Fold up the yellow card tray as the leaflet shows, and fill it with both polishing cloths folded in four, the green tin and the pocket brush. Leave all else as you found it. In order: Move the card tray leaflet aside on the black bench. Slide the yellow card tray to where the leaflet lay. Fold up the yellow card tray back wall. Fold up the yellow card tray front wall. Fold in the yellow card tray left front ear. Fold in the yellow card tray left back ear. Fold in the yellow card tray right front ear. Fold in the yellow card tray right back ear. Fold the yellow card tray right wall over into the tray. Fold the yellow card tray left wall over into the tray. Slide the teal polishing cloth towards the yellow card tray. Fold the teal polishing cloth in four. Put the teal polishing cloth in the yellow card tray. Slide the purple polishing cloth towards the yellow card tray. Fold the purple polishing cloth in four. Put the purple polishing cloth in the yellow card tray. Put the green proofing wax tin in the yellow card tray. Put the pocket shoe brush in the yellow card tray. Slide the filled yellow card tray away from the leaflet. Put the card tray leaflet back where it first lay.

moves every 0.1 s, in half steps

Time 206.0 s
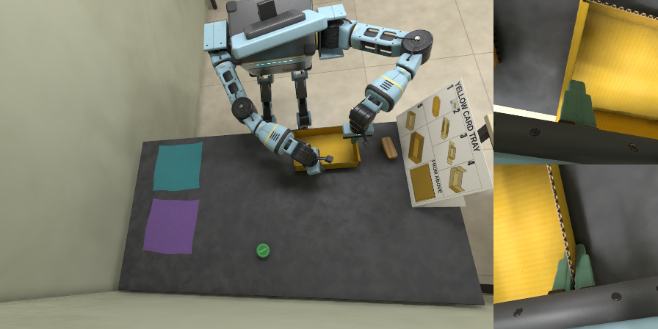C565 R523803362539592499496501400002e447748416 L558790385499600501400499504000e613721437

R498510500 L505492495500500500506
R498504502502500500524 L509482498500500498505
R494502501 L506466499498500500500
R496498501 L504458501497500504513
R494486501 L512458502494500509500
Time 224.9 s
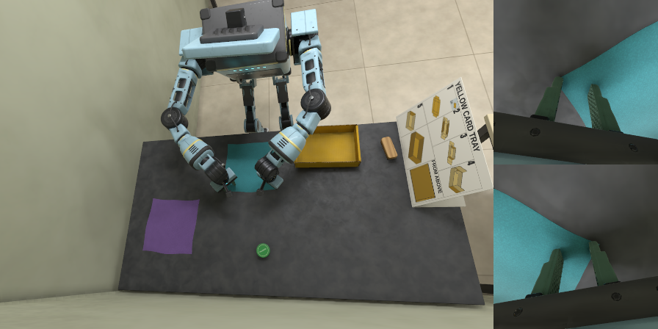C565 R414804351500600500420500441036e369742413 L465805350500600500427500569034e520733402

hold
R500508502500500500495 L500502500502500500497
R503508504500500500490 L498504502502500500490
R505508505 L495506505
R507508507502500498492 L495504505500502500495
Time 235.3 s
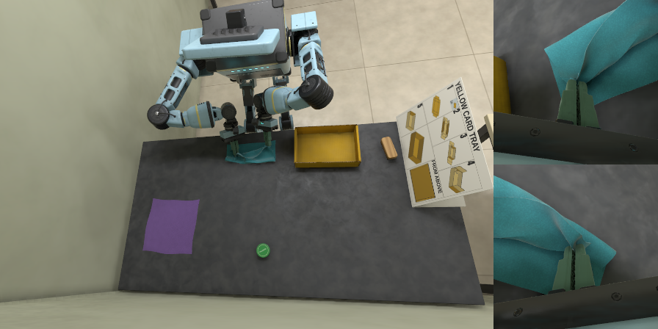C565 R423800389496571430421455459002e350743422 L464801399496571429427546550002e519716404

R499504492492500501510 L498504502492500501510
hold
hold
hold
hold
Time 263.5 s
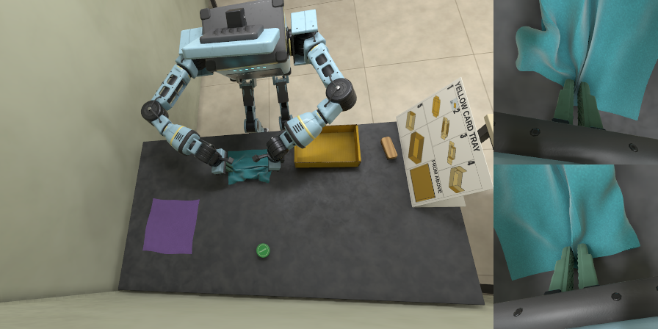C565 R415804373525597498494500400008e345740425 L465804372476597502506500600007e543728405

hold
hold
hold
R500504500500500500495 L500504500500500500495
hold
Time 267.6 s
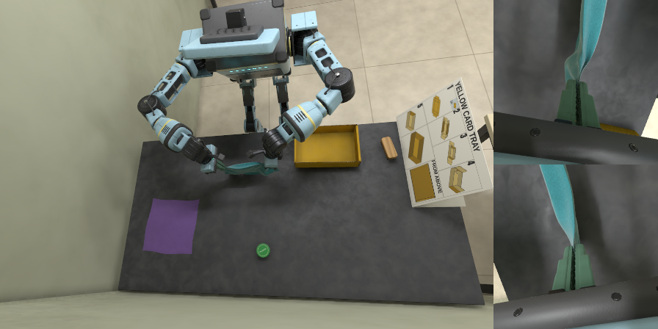C565 R414773364525597499494500400002e349727423 L465774364476597501506500600003e541715407

hold
hold
hold
hold
hold
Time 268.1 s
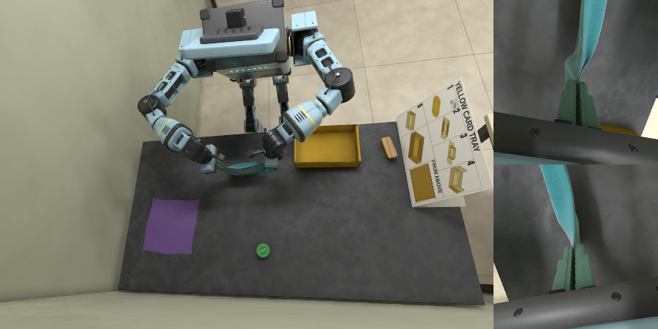C565 R414773364525597499494500400002e349727423 L465774364476597501506500600003e541715407

hold
hold
hold
hold
hold
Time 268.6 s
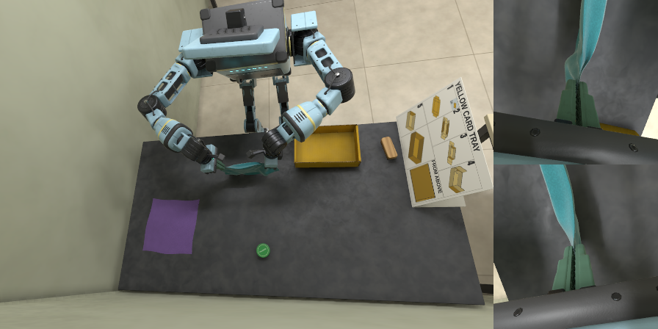C565 R414773364525597499494500400002e349727423 L465774364476597501506500600003e541715407

R499502478e517494490 L499502478
R498506458498500502500 L498506458
R497518452496500501500 L497518454496500501500
R497530462492500501500 L499530464490500501500
R497532494484500502500 L501532492484500500500
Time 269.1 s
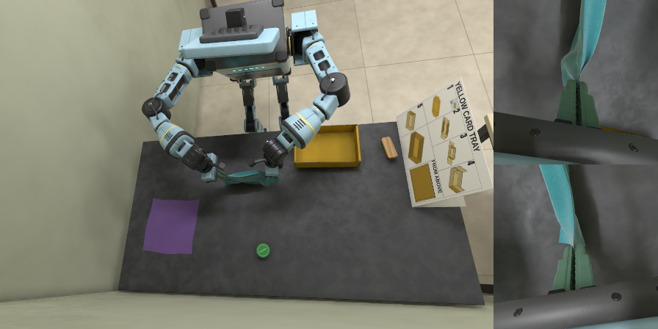C565 R414778355524597495494496400002e354728420 L464778355476597497506504600003e537718405

R502534526478500501500 L501534522478500501500
R502536544474500500500 L502536540474500502500
R503538548472500500500 L503538546474500502500
R503540550472500502500 L503540548472500500500e533482516
R503540552474500502500e458510532 L503540550472500500500e524482513
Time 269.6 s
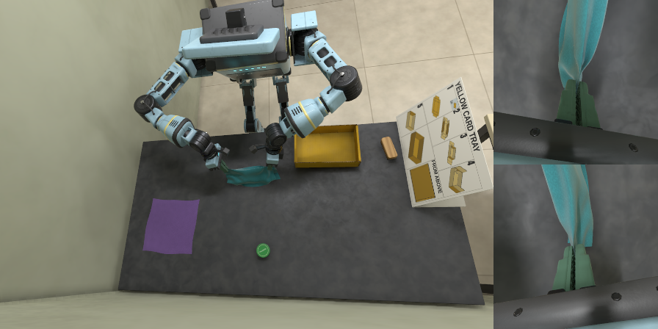C565 R414788367522593471494471404002e341733428 L465789366475593474506529596003e547716409

R504538554474500502500 L503538552474500502500
R505534552474500500500 L503536552474500502500
R503534550474500502500 L505536548472500500500
R503530546474500502500 L503534546472500500500
R502528544474500502500 L502528542474500502500
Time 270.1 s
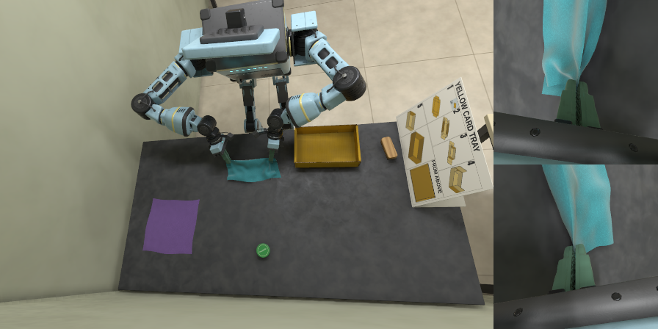C565 R415797380521583449495449414002e333738436 L466798380473583452506551586003e550718409

R503522538476500501500 L503522536476500501500
R502516530478500501500 L502516530478500501500
R501510524482500501500 L499512524480500501500
R500506514488500500500
L501502504
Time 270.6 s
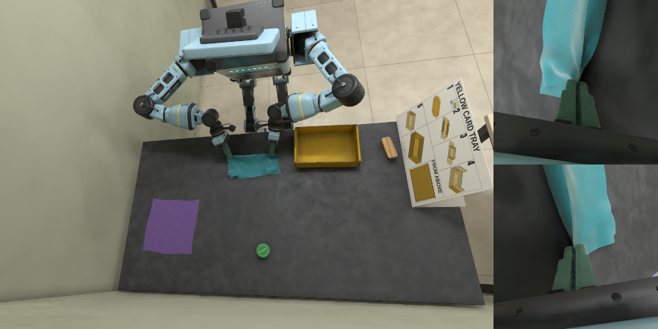C565 R416801387521574436495436424002e330745439 L466801386472575439505564577003e550726408

hold
hold
hold
R500500500500500500515 L500500500498500500514
R500500500500500500508 L500500500498500500507
R502500500500500500507 L500500500500500500507
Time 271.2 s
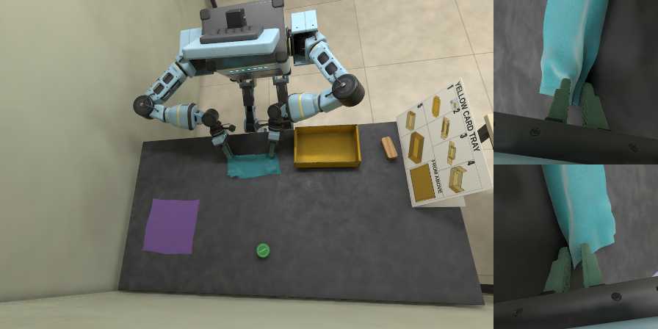C565 R416801387521574436495436424010e330745440 L466801386472574439505565576011e550726408

hold
R500500500
hold
hold
R497494507504500501500 L503496506502500500500
R494488515506500501504e494478503 L506488513506500499505e507480505
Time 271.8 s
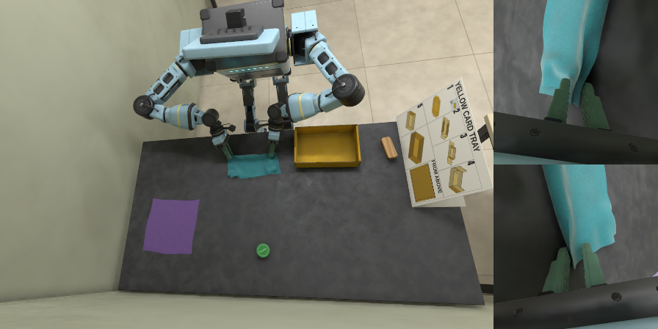C565 R415800387520575437495437423018e330745439 L466801387472575440505564577018e550726408

R491480521510500499500e489472510 L511480521512500500500e514468510
R488474526516500498507 L516474524516500500508
R483470521522500499500 L521470519522500499500
R479468511526500500509 L522468511526500498508
R478468501528500500500 L522466501530500498500
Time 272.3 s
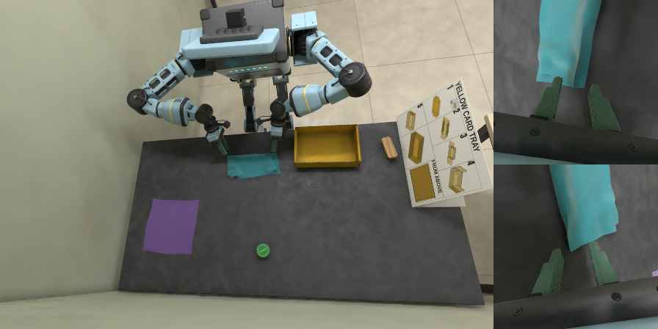C565 R412793392521584450494450414037e327736443 L471794391473584453505550586038e556716413

R477470497530500498508 L521468493532500497508
R479470493530500498500 L519468491530500500500e520466523
R479470493530500500504 L519470491530500500505e517472520
R483474494526500498500 L517474493526500498500
R487482496520500499500 L512480496518500499500
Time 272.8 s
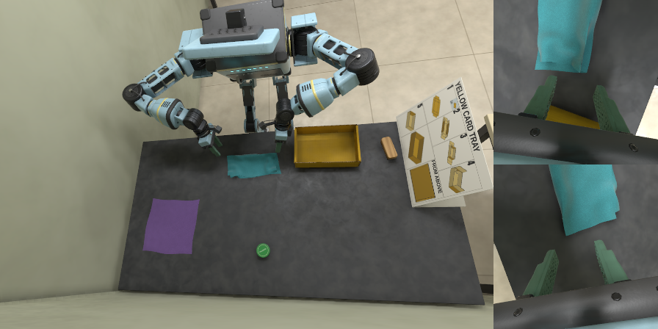C565 R406785391523594474494475403049e326730444 L476786389475594477506525597051e561708418

R494492499 L506490499510500501500
hold
R500500500500500500500
hold
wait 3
R498502500
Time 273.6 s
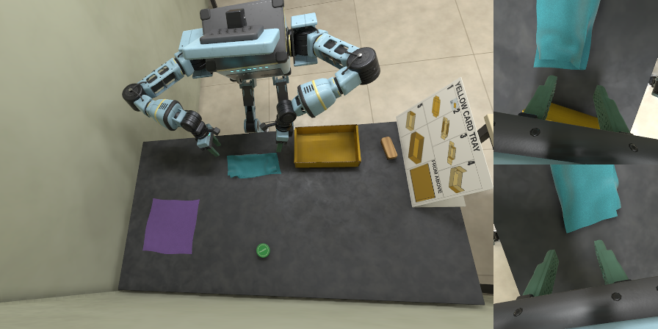C565 R405784391523595478494479402049e327729444 L477784389474595481506521598051e562709418

hold
hold
hold
R493500491501496504504 L495500497502492500500
R483500478501490508510 L489502495504484499506
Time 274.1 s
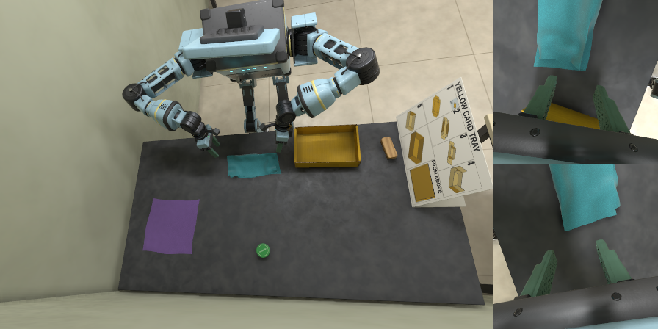C565 R404784390521595479496479402059e327729443 L476784389475595481502520598051e561708418

R471502466500484512500 L483502494506476499500
R464502457498482516507 L479502493506470499505
R461502451499480520500e517488479 L477504491506466499500
R463502451499480520507e519486479 L477504491508466499500e462488485
R461502451499480520500 L477504491508466501500e458488486
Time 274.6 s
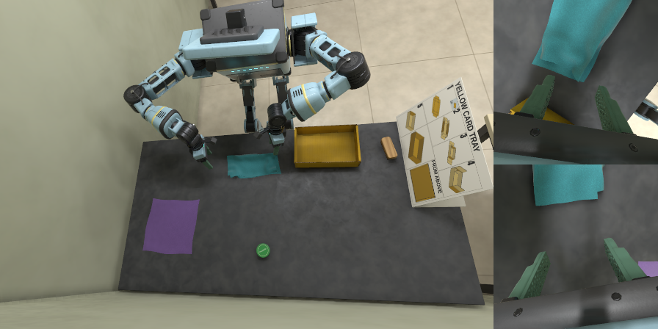C565 R394785378509598482517480403073e330728439 L471785387482597481474514596056e552707414

R461500451499480518506 L477502491506466501504
R461502451501480518500 L477504493508466499500
R461504451501480520507 L477504493508466499500
R463502451499480520500 L477504493506466499500
R461500451499480520507 L477502493506466499504
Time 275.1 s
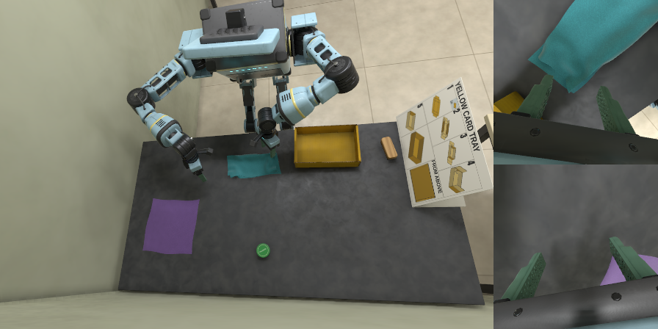C565 R384785365495598483538486409093e336726434 L465787385489598483445508583064e542705411

R461500451499478518500 L477502493508466501500
R461502451499478518506 L477504493508466501500
R461502451499480518500 L477504493508466499500
R462500449499480520507 L475504493508466499504
R463500451499480520500 L475504492506466499500e463498495
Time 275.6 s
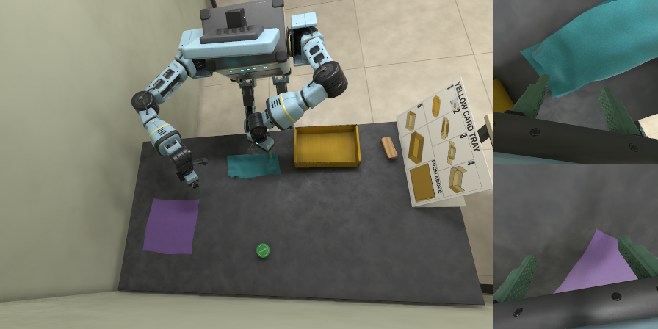C565 R373785351482596480557494418106e342726428 L458787383494599487421503562068e532706408

R463500451499480518503 L477504493506466499500e463496497
R468500460498484514500 L477502493508466501500e467500497
R478500471498488512500 L475502493508466501504
R490500485 L475504493508466499500
L477504493508466499500
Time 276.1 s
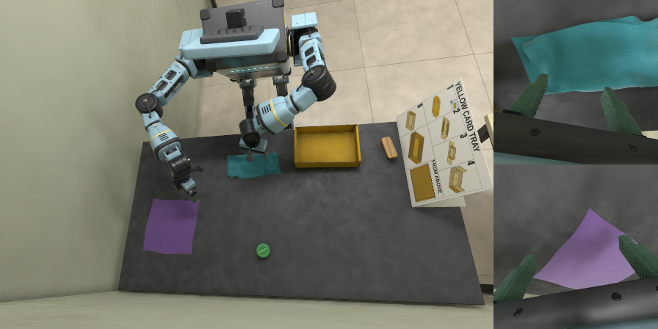C565 R367785343474594477566500425109e346726425 L452788381498600493406501533072e522707407

L475506493506466501500
L475508493506466499504
L475516493508466499500
L475524493508468499500
L477540493504478499500
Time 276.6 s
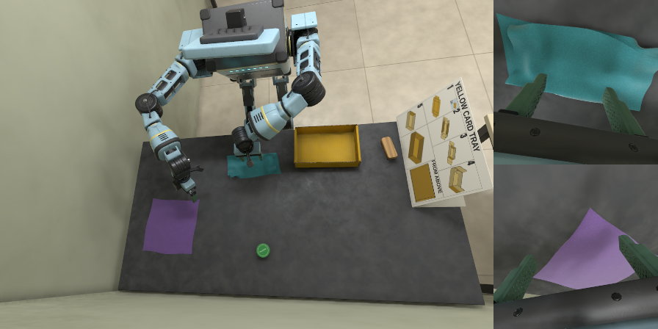C565 R367785344474594477566500425109e346726425 L445793379500600499400500503076e513711406

L483550494502486500500
L490546497
L493536497
L498526498
L500522500
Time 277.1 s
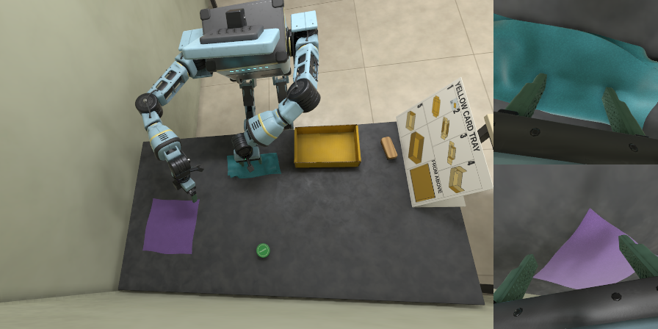C565 R367785344474594477566500425109e346726425 L443803378501600500400501499076e509718404

L500516500
L500512500
hold
hold
hold
L500504500500500500495
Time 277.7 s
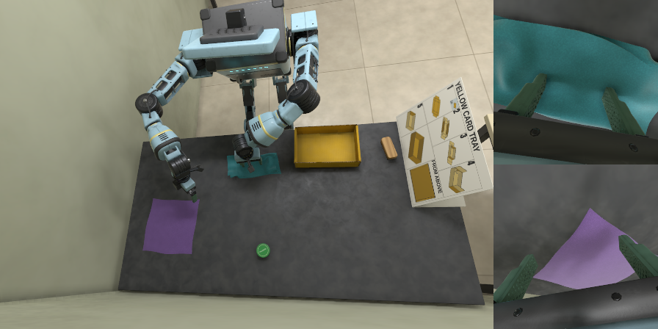C565 R367785344474594477566500425109e346726425 L443805379500600500400500499076e508719404

L500506500500500500490
hold
L500506500500500500497
hold
L500504500500500500493
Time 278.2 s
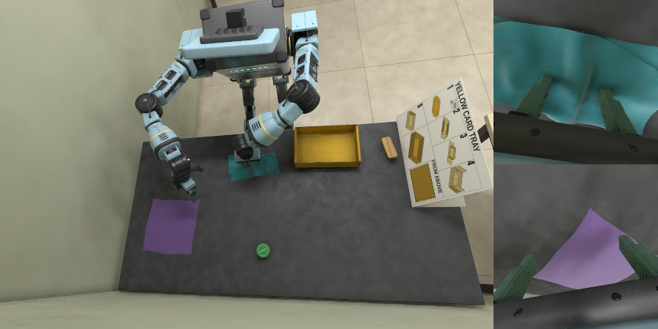C565 R367785344474594477566500425109e346726425 L443805378501600500400501499057e508719404

hold
hold
hold
L500506500500500502493
hold
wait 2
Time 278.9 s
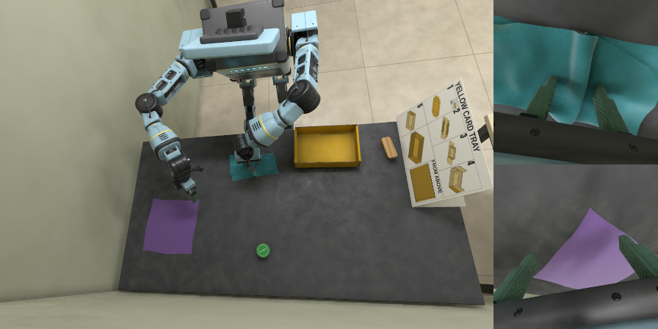C565 R367785344474594477566500425109e346726425 L443805378500600500400500499049e509719404

L500506500500500500493
hold
hold
hold
L500506500500500500493
hold
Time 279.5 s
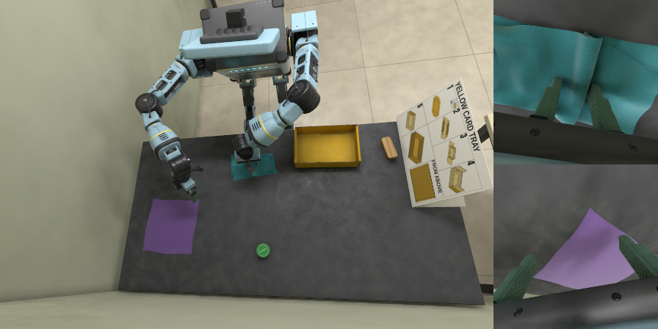C565 R367785344474594477566500425109e346726425 L443805378500600500400500499036e508719404

hold
hold
L500506500500500500492
hold
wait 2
L500506500500500502493
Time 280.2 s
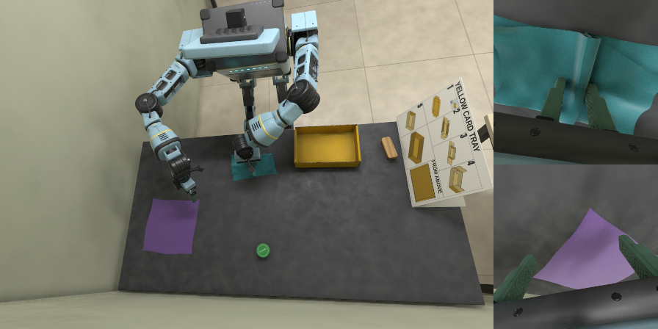C565 R367785344474594477566500425109e346726425 L443805378500600500400500499028e508719404

hold
hold
L498506500500500500492
hold
hold
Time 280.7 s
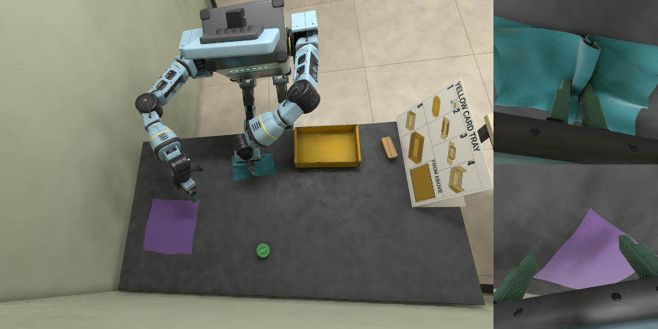C565 R367785344474594477566500425109e346726425 L443805378500600500400500499015e509719404

L500506502500500500494
hold
hold
L500506500502500500495
L500506500502500500495
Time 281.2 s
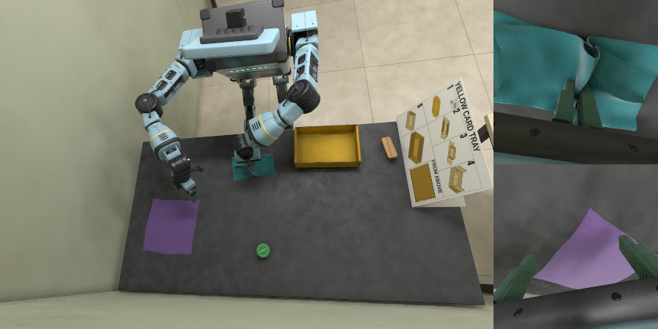C565 R367785344474594477566500425109e346726425 L442805378500600500400500499005e509719404

hold
hold
hold
L500506500500500500490
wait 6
L502500500
